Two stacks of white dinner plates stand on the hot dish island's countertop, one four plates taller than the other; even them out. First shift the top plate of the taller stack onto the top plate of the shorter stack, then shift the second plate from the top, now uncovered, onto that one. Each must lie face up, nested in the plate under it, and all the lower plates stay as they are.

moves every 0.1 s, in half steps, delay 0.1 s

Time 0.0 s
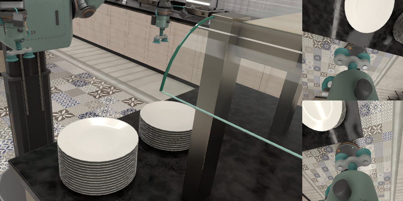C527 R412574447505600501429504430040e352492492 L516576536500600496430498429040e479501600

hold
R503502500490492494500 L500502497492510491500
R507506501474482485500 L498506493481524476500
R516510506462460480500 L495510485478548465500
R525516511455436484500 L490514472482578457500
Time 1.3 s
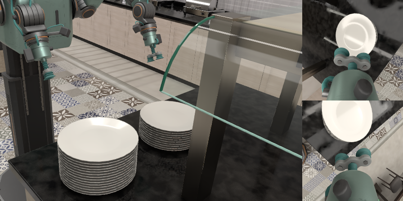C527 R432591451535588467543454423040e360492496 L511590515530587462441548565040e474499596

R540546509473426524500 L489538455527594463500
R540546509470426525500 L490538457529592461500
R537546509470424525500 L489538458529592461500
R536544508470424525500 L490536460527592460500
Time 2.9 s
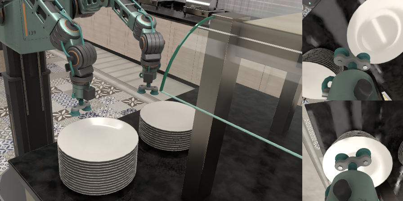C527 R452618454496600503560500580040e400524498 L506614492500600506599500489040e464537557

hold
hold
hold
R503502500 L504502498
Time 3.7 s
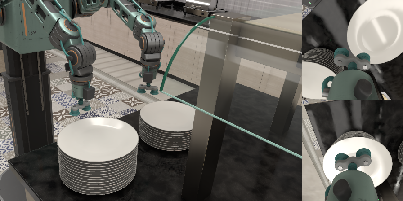C527 R452618455496600503560500580040e400524498 L506613492500600505599500490040e465537557

R498508499
R497518497502500501500
R494534498
R494546498502502504500
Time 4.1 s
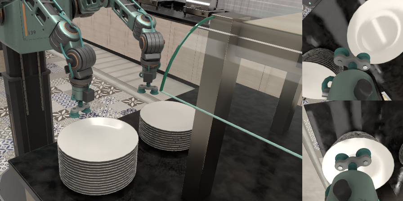C527 R452620455495600504560500580040e400525497 L506613492500600505599500490040e465537557

R494552498502502504500
R496550499503500503460
R496538499502500501500
R498522499
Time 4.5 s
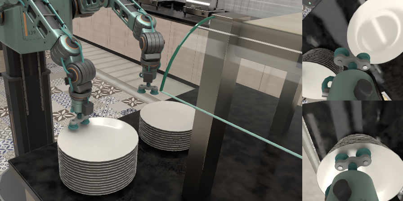C527 R450631454493600506561500579040e402533495 L506613492500600505599500490040e465537557

R500512500
R499510502
hold
hold
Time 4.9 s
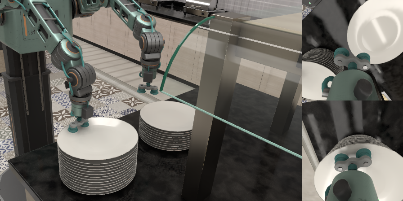C527 R450633454492600505561501579000e402535494 L506613492500600505599500490040e465537557

hold
R500496500
R502488501
R506476502498494496500
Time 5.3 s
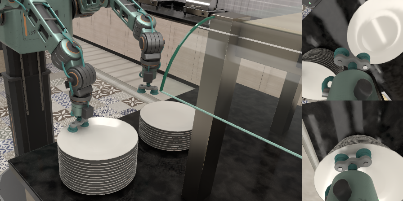C527 R450633454491599506561501579000e402535494 L506613492500600505599500490040e465537557

R512466508498486496500
R519466514498476496500
R527468518498468496500
R532476518498464496500
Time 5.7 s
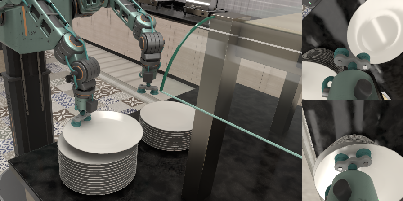C527 R453628456491599505549500587000e403533496 L506613492500600505599500490040e465537557

R535486515498464496500
R536492513498464496500
R538494515500464494500
R539496516500464494500
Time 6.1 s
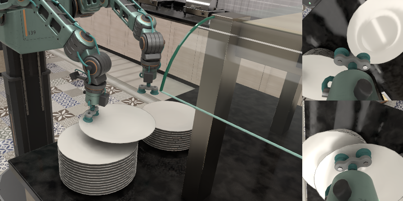C527 R461625460489599503523500597000e407535501 L506613492500600505599500490040e465537557

R542496516498464496500
R546498514500464494500
R545498513500466494500
R535496509501472496500
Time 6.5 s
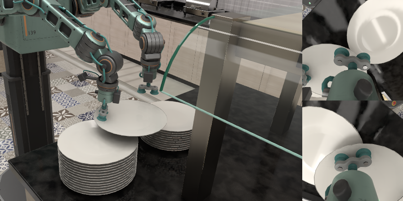C527 R470625463490599499496500600000e410542503 L506613492500600505599500490040e465537557

R524496506501482496500
R513496503501492496500
hold
R500496500501500493500
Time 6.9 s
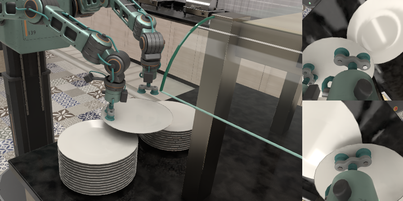C527 R475625464489599498484500599000e412549503 L506613492500600505599500490040e465537557

R500496500
R500496500502500494500
L497500500
L492510501
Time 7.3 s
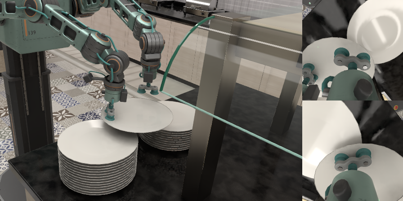C527 R475625464491600498484500599000e412548504 L506613492500600505599500490040e465537557

R500496500 L484522500501502498500
L476542500
R500496500502500494500 L470556500501502498460
L480544501
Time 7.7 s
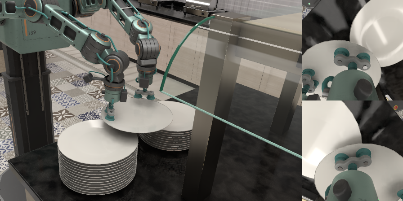C527 R475625464491600498484500599000e412548503 L502620492501600506599500489040e463538555

L492526501
L497514500
L499512502
hold
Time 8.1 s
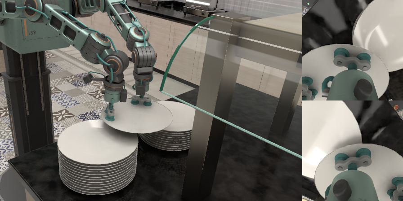C527 R475626464491600497483501599000e412547504 L500626492501600507599499489000e462542554

hold
hold
L498498499
L500494500
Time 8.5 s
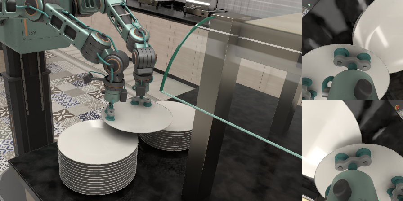C527 R475626464491600497483501598000e412547504 L500626492501600508599500489000e462543554

L500488500
L500488500
L498488499494502500500
hold
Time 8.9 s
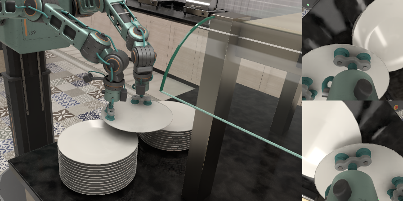C527 R475625464492600498483500599000e412547504 L500625492502600508599499489000e461542554

hold
hold
R500502500500502500530
hold
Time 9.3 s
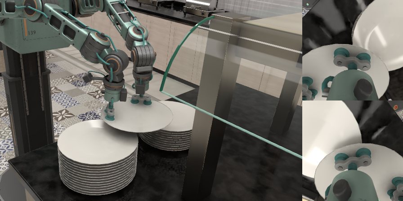C527 R475625464491600498483500599000e411547503 L500625492503600508599498489000e461541554

L500494500
hold
hold
hold
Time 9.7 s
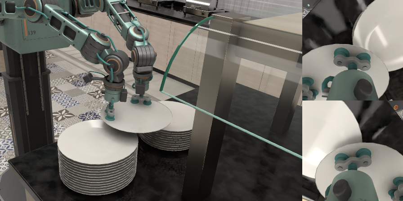C527 R475625464491600498483500599040e411548503 L500625492502600508599499488000e461541554

R500498503
R502494501
R496488499500504500500 L503494505494496500500
R487480497500510500500 L505496515494490500500
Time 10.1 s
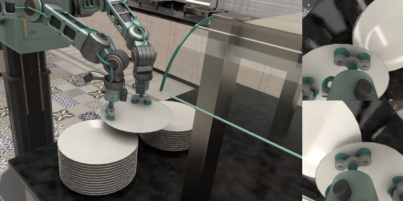C527 R475625464491600499484500599040e411547503 L500625492502600508599499489000e461541554

R478476494498518499500 L512496529496482499500
R465480491498530499500 L518500543496472499500
R458486490498536499500 L522498551496464499500
R457494489501538498500 L525502551494464500500
